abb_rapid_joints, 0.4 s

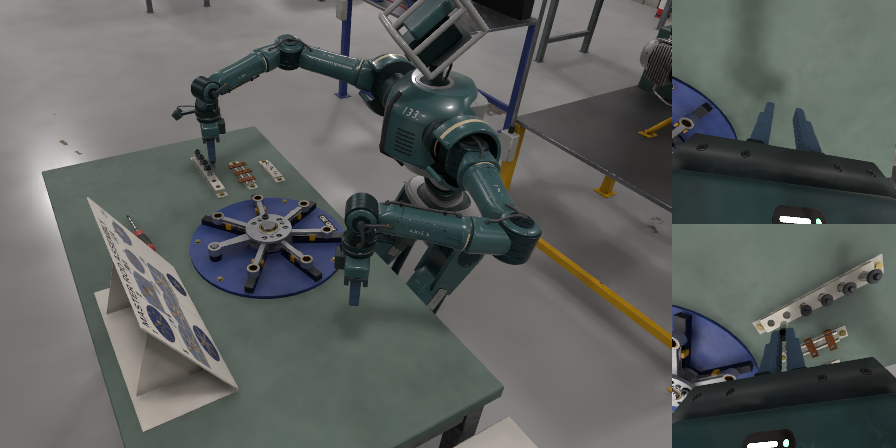R joints 104 35 -112 67 -74 82 33, 581 -268 108, 0 0 -100, -9 -100 0, 8. L joints 91 79 -82 103 92 -99 -1, 406 429 140, 0 0 -100, 42 91 0, 28. Torso joints 401. Base. Camera 765 1191 955, -30 -74 -60, -94 34 4
T_ROB_R: MoveAbsJ [103.9,34.9,-112.1,66.5,-74.2,81.9,33.3], vmax, fine, tool0;
T_ROB_R: g_MoveTo 7.9;
T_ROB_L: MoveAbsJ [91.2,79.3,-82.0,102.8,92.4,-98.9,-1.0], vmax, fine, tool0;
T_ROB_L: g_MoveTo 27.7;
Set_torso [401.4];
Set_base [0.0,0.0,0.0];

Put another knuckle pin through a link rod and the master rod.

T_ROB_R: MoveAbsJ [107.5,27.6,-109.7,71.4,-71.9,84.4,45.2], vmax, fine, tool0;
T_ROB_R: g_MoveTo 0.0;
T_ROB_L: MoveAbsJ [91.1,79.3,-82.0,102.9,92.3,-98.8,-1.0], vmax, fine, tool0;
Set_base [-0.1,0.2,0.0];
